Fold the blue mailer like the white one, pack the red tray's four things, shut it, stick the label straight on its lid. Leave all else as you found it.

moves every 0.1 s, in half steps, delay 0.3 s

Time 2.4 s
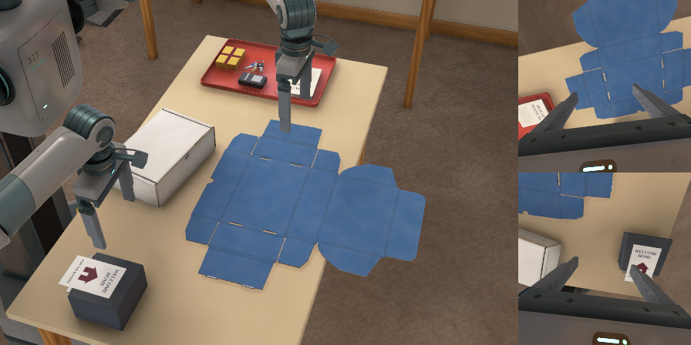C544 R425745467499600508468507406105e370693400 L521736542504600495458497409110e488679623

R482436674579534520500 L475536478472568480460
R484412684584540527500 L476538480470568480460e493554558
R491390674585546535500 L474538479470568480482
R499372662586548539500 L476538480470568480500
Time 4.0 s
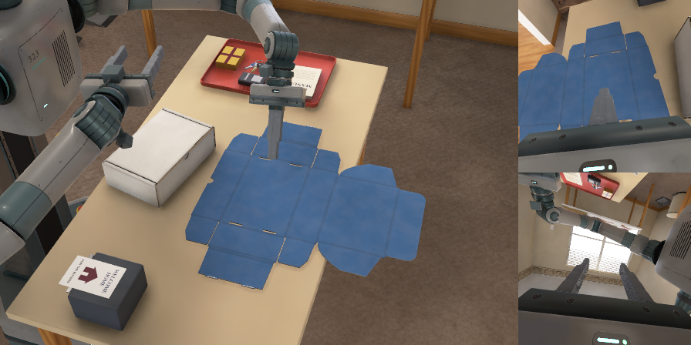C544 R441680529520504598402505520070e375700401 L508760529492577436404511525000e483714651

R635474450558544579500 L499498502
R638496444556544580500
R637522441553544581500
R631546443550546582500
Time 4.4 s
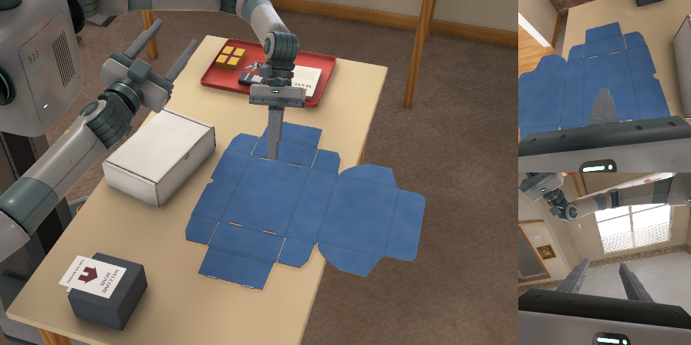C544 R462669524545486588417456536070e377696402 L508760529492577436404511526000e483715651

R619568447546544583500
R608586451541544583500
R598608454539542584500
R586628460535544586500
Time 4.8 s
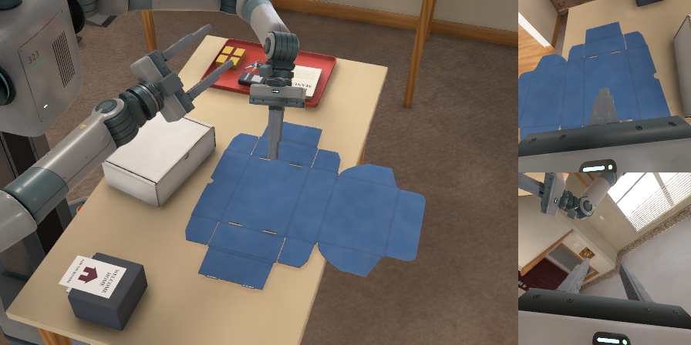C544 R483672516570489570455417532070e381688403 L508760529492577436404511526000e483715651

R571650469533546592500
R556666479528546597500
R534676489522546596500
R512678499516544595500
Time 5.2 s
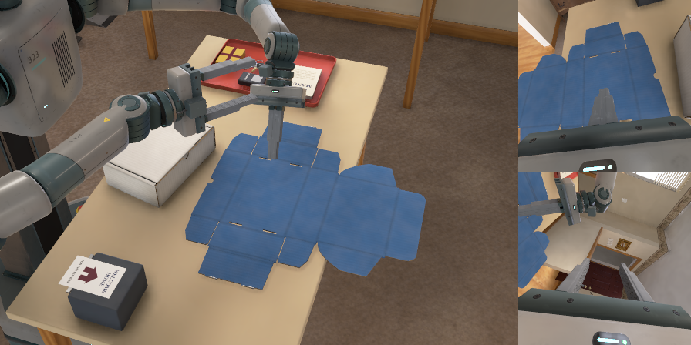C544 R499689509584512553503401516070e387679407 L508760529492577436404511526000e483715651

R487676509510544595500
R466672517503542594500
R441668528496542595500e606448601
R420662536489542596500e611456614
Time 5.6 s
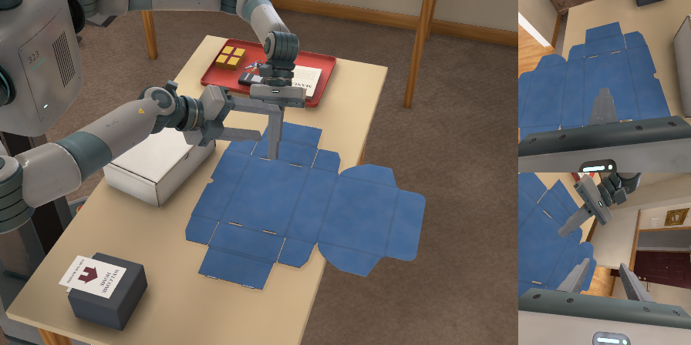C544 R505717507579550536554416497070e399670415 L508760529492577436404511526000e483715651

R400646545480540596500
R385626549472536595500
R393592546472528582500
R408562537474520563500
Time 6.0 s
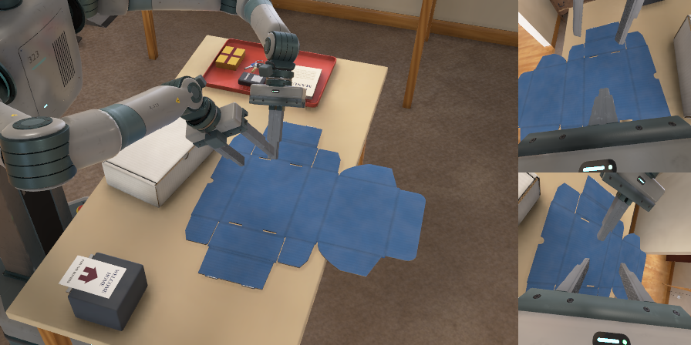C544 R497744511550584520586453481070e414661429 L508760529492577436404511526000e483715651

R440532525483512538500
hold
R485504504
R494500499
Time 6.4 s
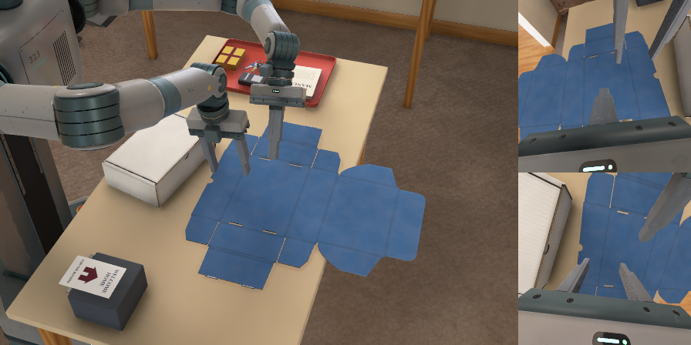C544 R481759518512599501595489471070e430659449 L508760529492577436404511526000e483715651

hold
hold
hold
hold
L496496498
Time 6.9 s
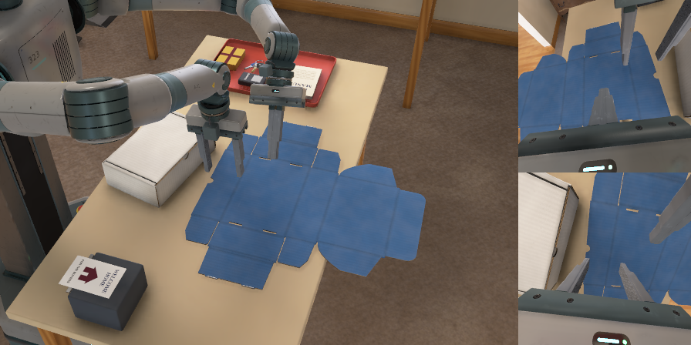C544 R479760519507600498595493470070e433660453 L508760529492577436404511526000e483715651

R496496498 L495496498
hold
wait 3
L496522480
L494546460
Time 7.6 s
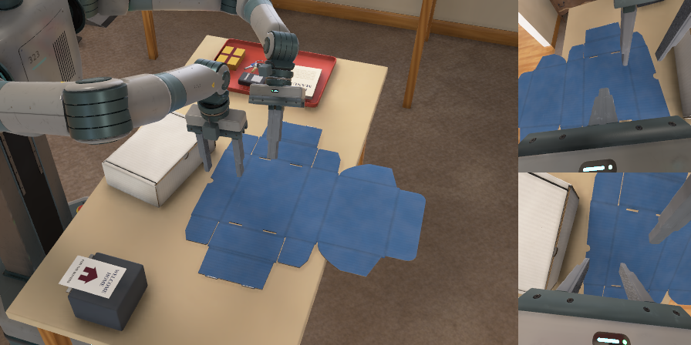C544 R479760518507600498595493470070e433660453 L508759529492577436404511526000e483715651

L491566448e506532452
L491568448
L493562462
L493550477
L494534489
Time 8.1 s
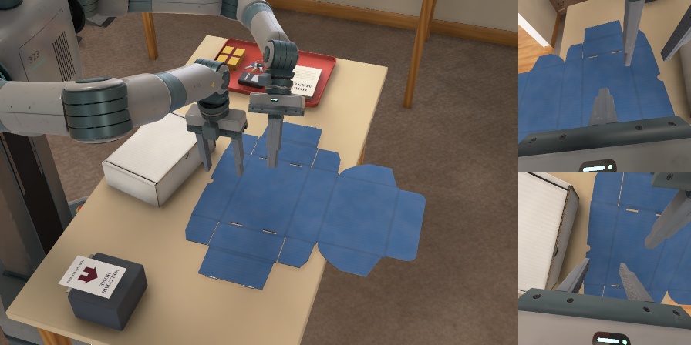C544 R479760518507600498595493470070e433660453 L507765524491576436404511526000e484718647

L498516495
R503506497 L510506493
R510516493 L521504492
R516524490 L532504488
